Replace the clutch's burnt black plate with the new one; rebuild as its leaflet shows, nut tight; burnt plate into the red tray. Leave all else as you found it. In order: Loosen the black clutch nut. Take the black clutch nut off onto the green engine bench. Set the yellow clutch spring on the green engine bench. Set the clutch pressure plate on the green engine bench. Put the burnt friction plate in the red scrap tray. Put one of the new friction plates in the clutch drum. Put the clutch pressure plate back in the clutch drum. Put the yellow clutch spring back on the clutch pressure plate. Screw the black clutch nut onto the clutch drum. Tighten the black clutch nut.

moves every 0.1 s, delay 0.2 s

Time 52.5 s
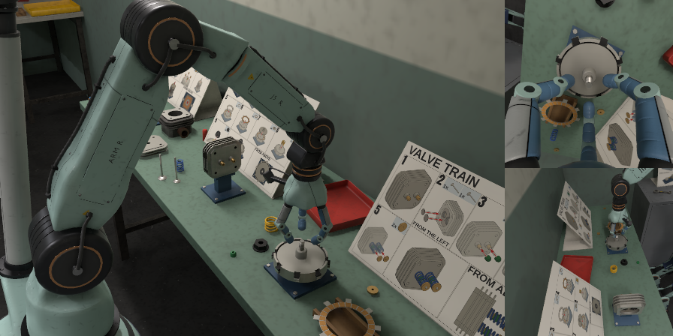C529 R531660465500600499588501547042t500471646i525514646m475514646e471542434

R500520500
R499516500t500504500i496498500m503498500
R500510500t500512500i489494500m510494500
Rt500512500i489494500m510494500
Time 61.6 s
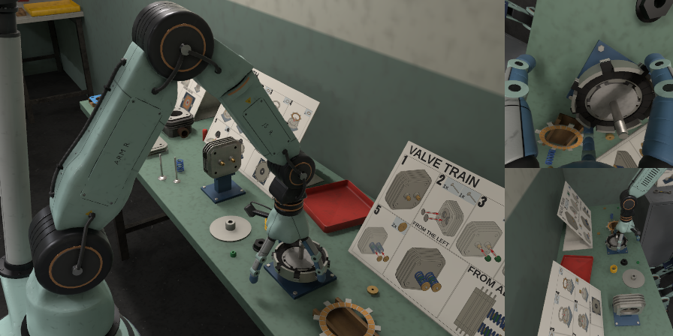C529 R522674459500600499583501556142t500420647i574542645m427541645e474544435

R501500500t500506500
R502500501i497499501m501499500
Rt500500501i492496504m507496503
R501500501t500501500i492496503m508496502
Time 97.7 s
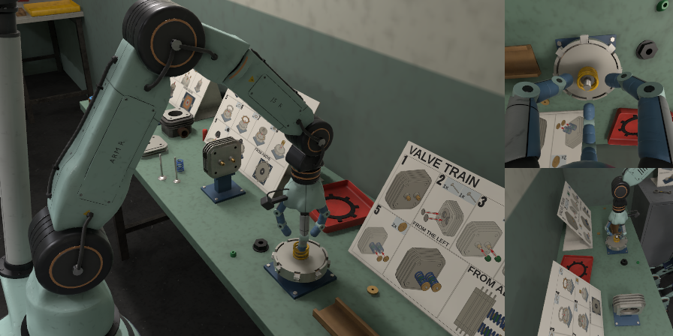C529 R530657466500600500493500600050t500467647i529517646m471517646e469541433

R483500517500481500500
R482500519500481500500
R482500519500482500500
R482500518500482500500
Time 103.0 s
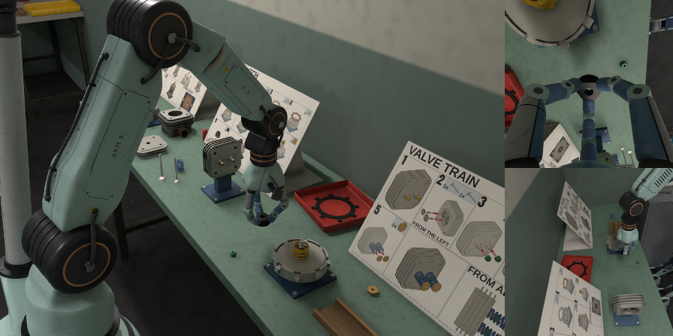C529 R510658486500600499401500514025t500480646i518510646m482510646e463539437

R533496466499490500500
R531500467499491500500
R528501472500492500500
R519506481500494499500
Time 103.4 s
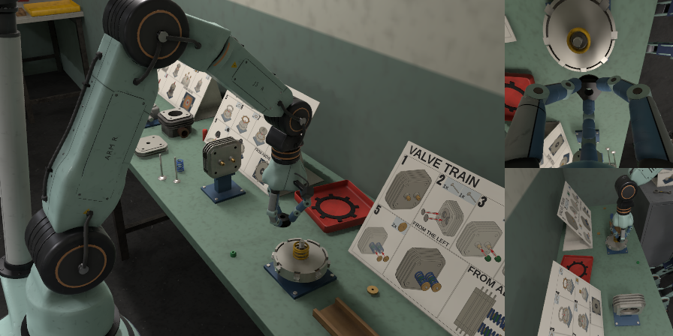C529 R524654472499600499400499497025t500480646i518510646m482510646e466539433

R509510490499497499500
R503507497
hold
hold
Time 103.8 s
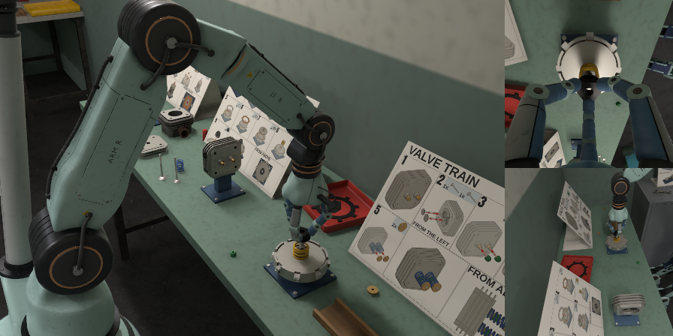C529 R531657465500600499401499490025t500480646i518510646m482510646e470541433

hold
R500502500
R500504500
R500505500
R500505500
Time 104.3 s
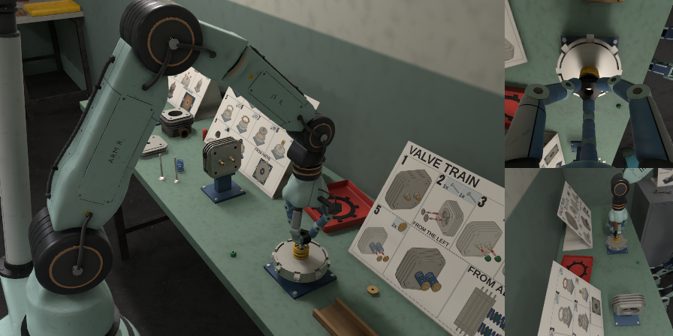C529 R531658465500600499400500490025t500480646i518510646m482510646e470541433

R500505500t500514493m516489491
R500504500
hold
R500501500
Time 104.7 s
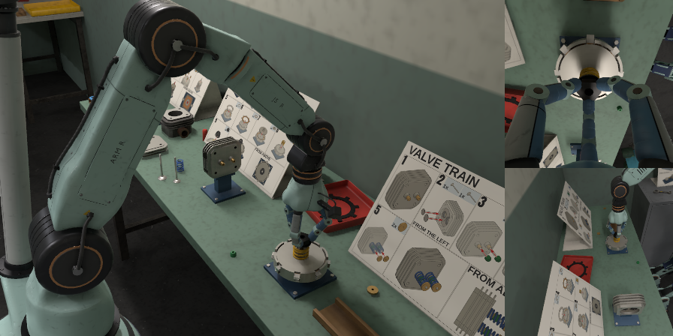C529 R531660465500600499400500490025t500480646i518510646m482510646e471542434

hold
hold
R500501500500523500500
R500501500500546500500
R500501500500554500500
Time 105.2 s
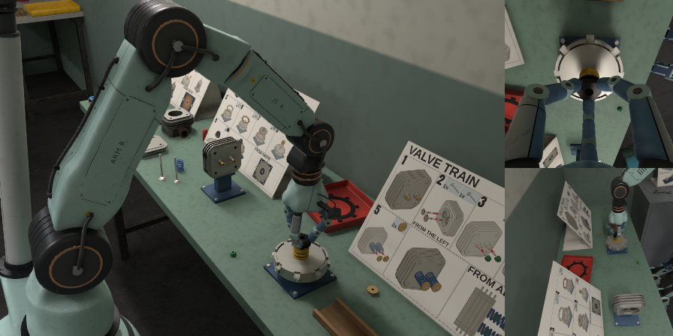C529 R531660465500600499400500504024t500480646i518510646m482510646e471542434

R500501500500555500500
R500501500500555500500
R500501500500554500500
R500501500500554500500
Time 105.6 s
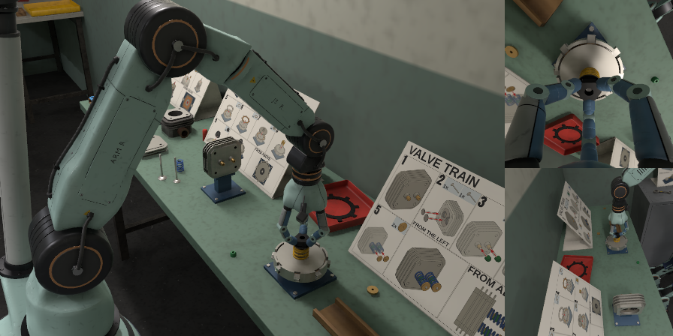C529 R531660465500600499435501576025t500480646i518510646m482510646e471542434

R500501500501554500500
R500501500501555500500
R500501500500555500500
R500501500500555500500
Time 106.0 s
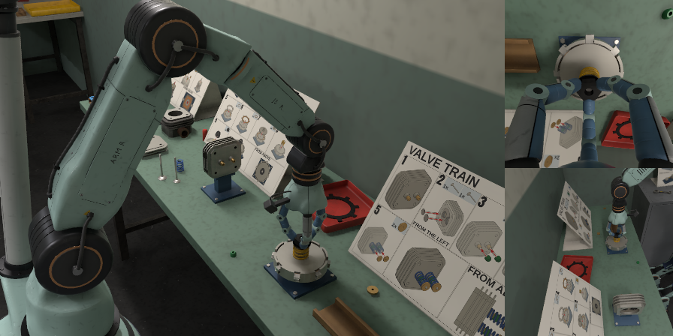C529 R531660465500600499512501599025t500480646i518510646m482510646e471542434

R500501500500555500500
R500501500500555500500
R500501500500554500500
R500501500500554500500
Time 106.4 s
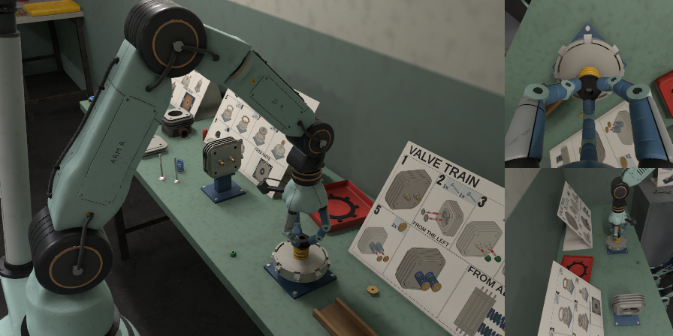C529 R531660465500600499581501558025t500480646i518510646m483510646e471542434

R500501500500555500500
R500501500500555500500
R500501500500555500500i483491491m515488491
R500501500500555500500
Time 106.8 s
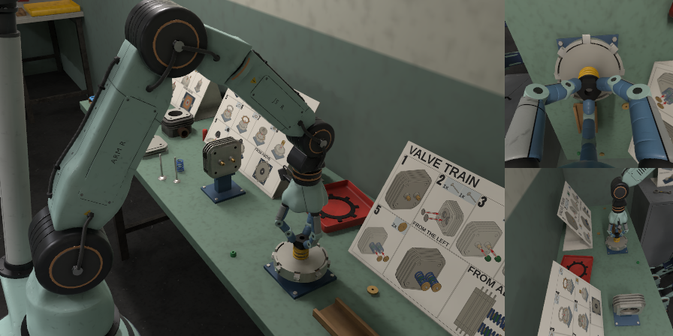C529 R531660465499600499595500469025t500480646i518510646m482510646e472542434

R500501500500554499500
R500501500500554499500
R500501500500555500500
R500501499500555500500
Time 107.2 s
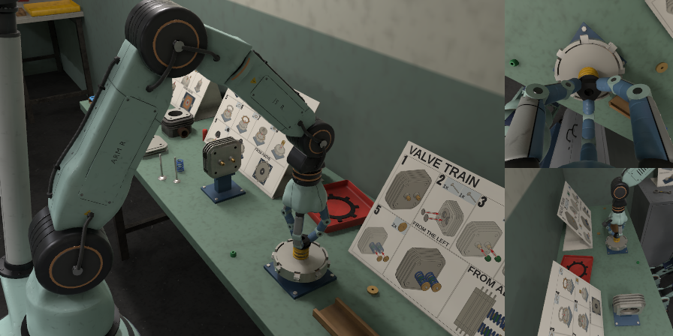C529 R531660465500600499551499414025t500480646i518510646m482510646e471542434

R500501499500554500500
R500501500500555500500
R500501500500551500500
R500501500500531500500
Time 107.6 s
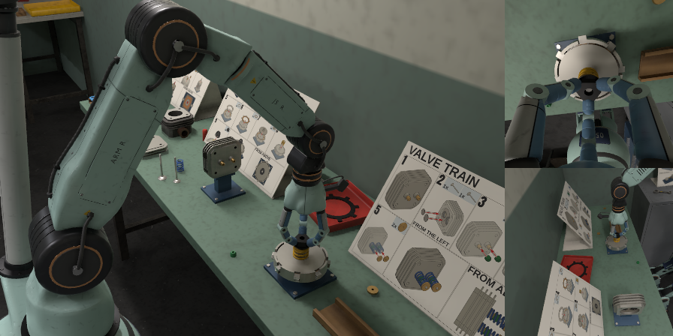C529 R531660465500600499461499408025t500480646i518510645m482510646e472542434

R500501500500510500500
hold
hold
R500500500500500500500
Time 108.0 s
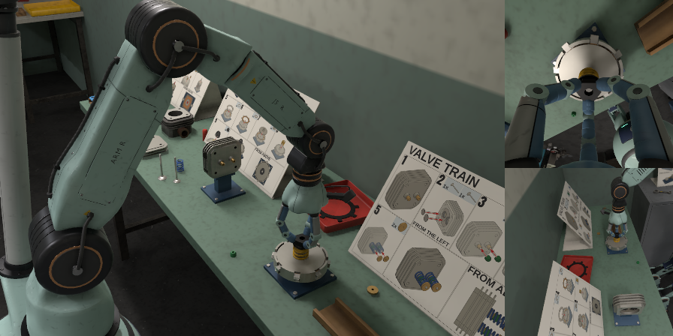C529 R531660465500600500445499417025t500480646i518510646m482510646e472542434

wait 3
R500501500500498500500t500509496i490495495m510493495
R500501500500496500500t500501499i498499499m502499499
R500501499500492500500t500498500i502501500m499501500
R500500500500485500500t500496500i503501500m497502500
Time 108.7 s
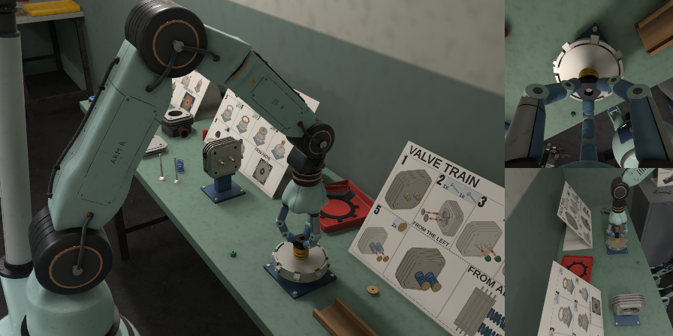C529 R531660465500600500447500415026t500479646i518510646m482510646e472542434

R500500500499470500500t500493500i507503500m494505500
R500500500500456500500t500492500i508504500m493505500
R500500500500450500500t500495501i505503501m495504501
R500500500500449500500
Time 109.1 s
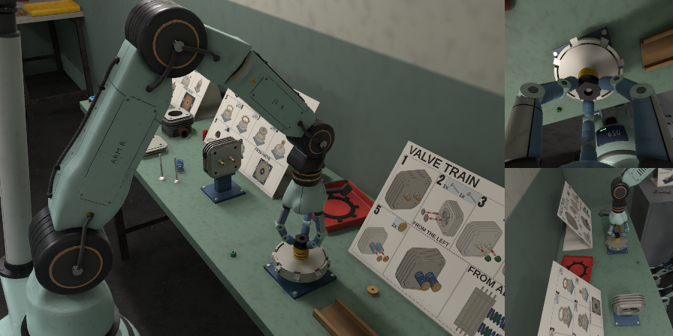C529 R531660465500600499488499401039t500472646i524513646m476513646e472542434

R500500500500448500500
R500500500500449500500
R500500500500449500500
R500500500500449500500
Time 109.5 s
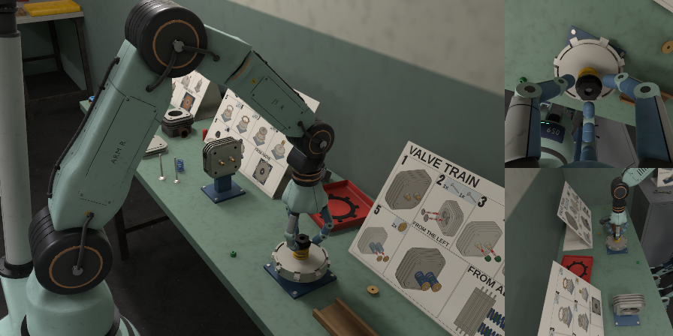C529 R531660465500600499562499421044t500470647i526515647m474515647e471542434

R500500500500449500500
R500500500500449500500
R500500500500449500500
R500500500500449500500
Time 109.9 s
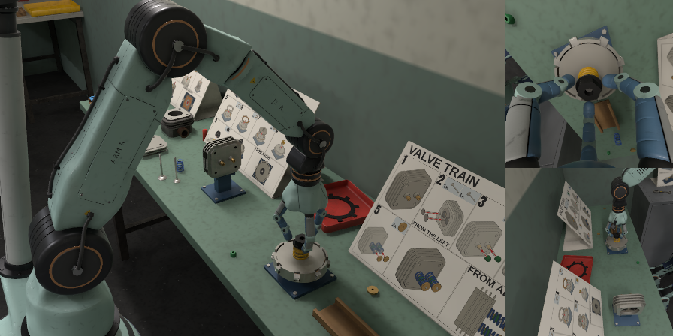C529 R531660465500600499599500487044t500470647i526515647m474515647e471542434

R500500500500448500500
R500500500500449500500
R500500500499449500500
R500500500499449500500
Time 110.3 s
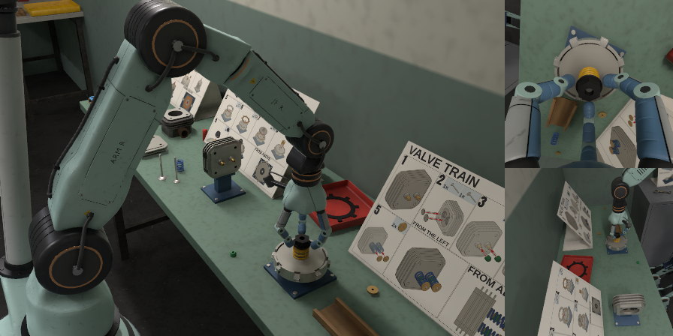C529 R531660465500600500579500561044t500470647i526515647m474515647e471542433

R500500500500449501500
R500500500500448501500
R500500500500449500500
R500500500500449500500
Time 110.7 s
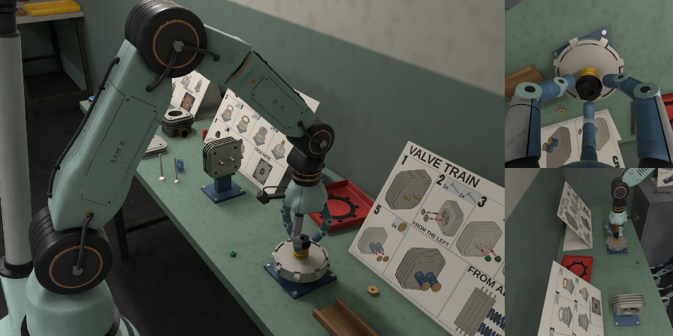C529 R531660465499600499504501600044t500470647i526515647m474515647e472542434

R500500500500448500500
R500500500500449500500
R500500500500449500500
R500500500500449500500
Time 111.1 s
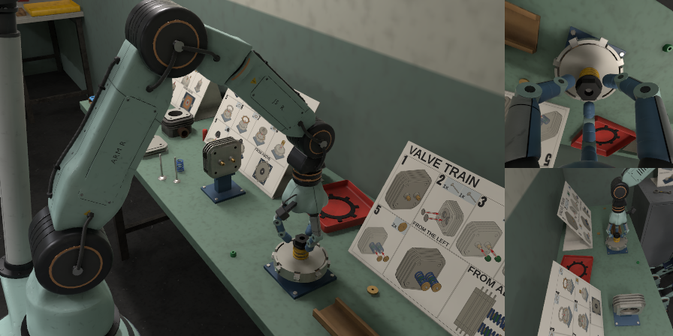C529 R531660465499600499440500580044t500470647i526515647m474515647e472542434

R500500500500449500500
R500500500500452500500t500506500i495497500m506497500
R500500500500469500500t500503499i498499499m502498499
R500500500500487500500t500506498i493496497m508495497
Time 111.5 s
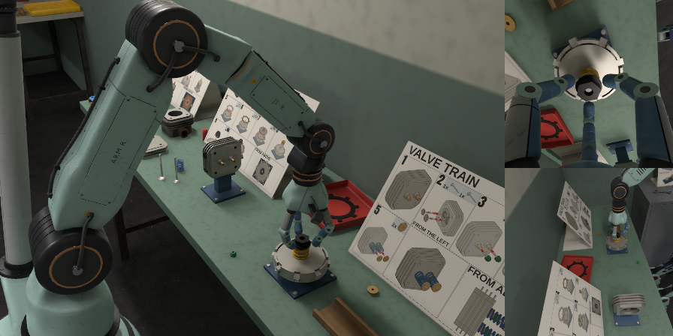C529 R531660465499600499401499516042t500471647i525514647m474515647e472542434

Rt500505500i496498500m505497500
R500500500500503500500t500503501i494497501m503498501
R500500500500522500500t500502501i499500502m502499501
R500500500500543500500t500504500i497498500m504498500
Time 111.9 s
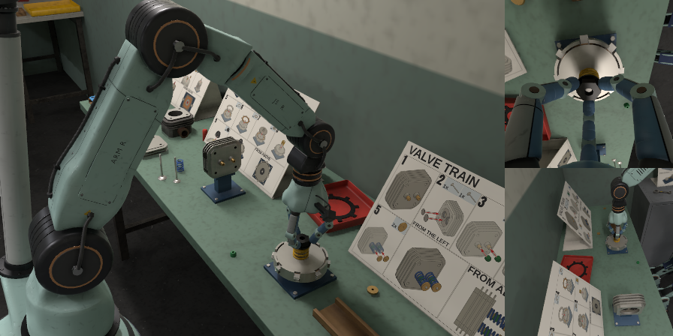C529 R531660465499600499400499506029t500478646i520511646m480511646e472542434

R500500500500552500500t500503499i496498498m504498498
R500500499500553500500t500508496i490495495m509494495
R500500499500553500500t500512494i484492492m514490492
R500500500500553500500
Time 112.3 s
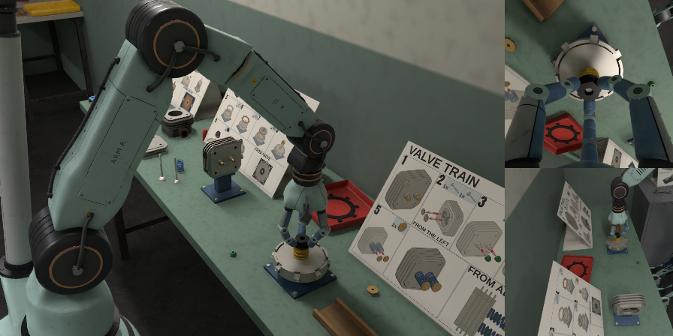C529 R531660465499600499429500570028t500478647i519510646m482512646e472542434

R500500500500553500500
R500499500500553500500
R500499500500553500500
R500499500500553500500
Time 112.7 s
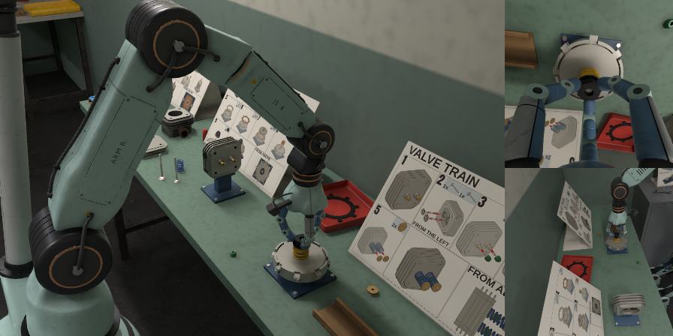C529 R531661465499600499512501599026t500479646i518510646m482511646e472542434

R500499500500553500500
R500499500500553500500
R500499500500553500500
R500499500500553500500
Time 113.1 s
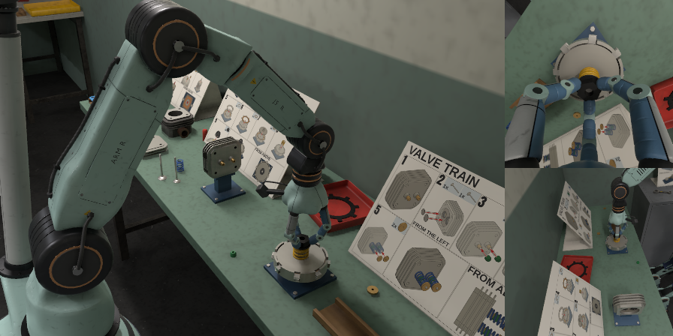C529 R531661465500600499573501568026t500479646i518510646m482511646e472542434

R500499500500552500500
R500499499500553500500
R500500499500553500500
R500500499500554500500
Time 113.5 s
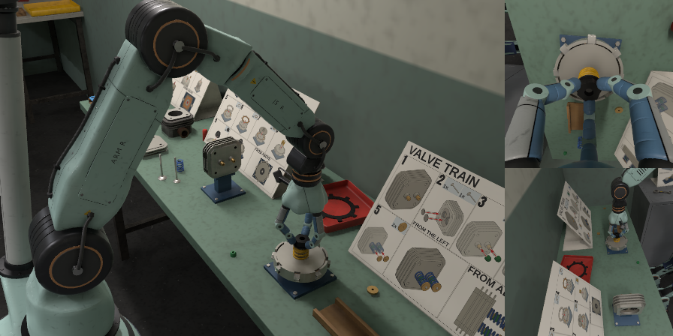C529 R531661465500600499599500484026t500479646i519510646m482511646e472542434

R500499500500553500500i484494493m513490493
R500499500500552500500
R500500499500553500500
R500500499500553500500
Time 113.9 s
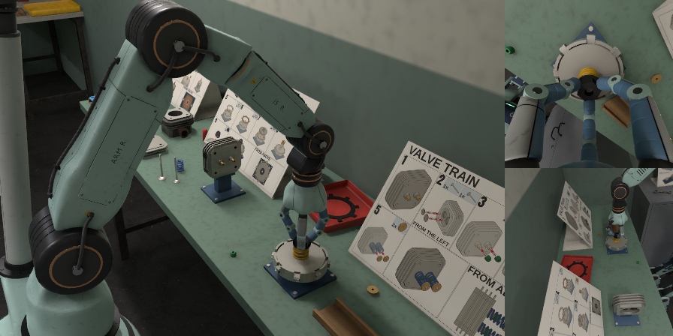C529 R531661465500600499565500424026t500479646i518510646m482511646e472542434

R500499500500554500500
R500499500500553500500
R499500500500553500500
R499500500500549500500
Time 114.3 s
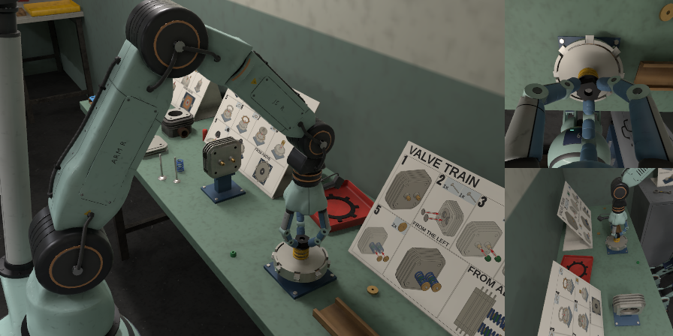C529 R531661465500600499489499401026t500479646i518510646m482511646e472542434

R500499500500531500500
hold
hold
hold
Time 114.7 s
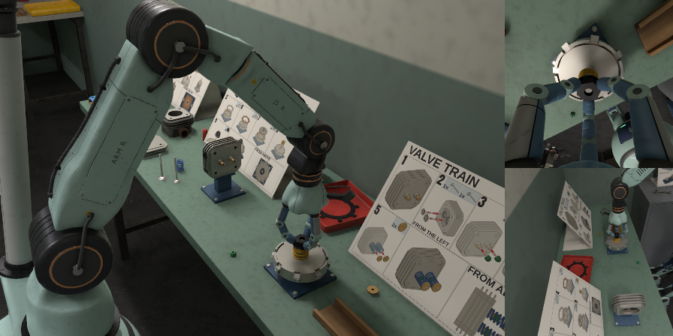C529 R531661465499600499445499417026t500479646i518510646m482511646e472542434

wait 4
R500498500500499500500t500506498i492496497m507495497
R500498500500497500500t500499500i499500500m501500500
R500499500500492500500t500498500i502501500m498501500
R500499500500485500500t500496500i504502500m497502500
